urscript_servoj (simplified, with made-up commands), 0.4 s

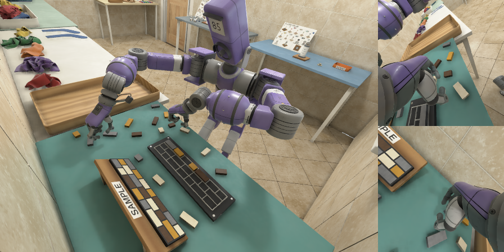R joints 132 52 -94 86 -109 64 -139, 658 -274 53, -2 0 -100, 100 -4 -2, 15, tips 17 25 107, 18 68 108, 6 43 74, -10 41 66. L joints 135 26 -95 115 102 -49 -6, 398 -84 53, 0 0 -100, 4 100 0, 15, tips 17 -26 106, 17 -68 108, 6 -43 74, -10 -40 66. Torso joints 296. Base. Camera 954 277 605, -67 -37 -64, -55 83 10
right: servoj([2.2978, 0.9111, -1.6340, 1.5026, -1.8959, 1.1084, -2.4286])
right: rq_move(214)
right: set_thumb([0.017, 0.025, 0.107])
right: set_index([0.018, 0.068, 0.108])
right: set_middle([0.006, 0.043, 0.074])
right: set_ring([-0.010, 0.041, 0.066])
left: servoj([2.3648, 0.4621, -1.6559, 2.0029, 1.7883, -0.8604, -0.1027])
left: rq_move(215)
left: set_thumb([0.017, -0.026, 0.106])
left: set_index([0.017, -0.068, 0.108])
left: set_middle([0.006, -0.043, 0.074])
left: set_ring([-0.010, -0.040, 0.066])
set_torso([0.296])
set_base([0.000, 0.000, 0.0000])

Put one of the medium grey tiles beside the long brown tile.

right: servoj([2.2709, 0.9487, -1.6067, 1.3427, -1.8021, 1.0378, -2.6784])
left: servoj([2.3196, 0.1521, -1.6021, 1.8227, 1.8331, -0.8893, -0.2080])
left: rq_move(214)
left: set_middle([0.006, -0.044, 0.073])
left: set_ring([-0.010, -0.041, 0.065])
set_torso([0.297])
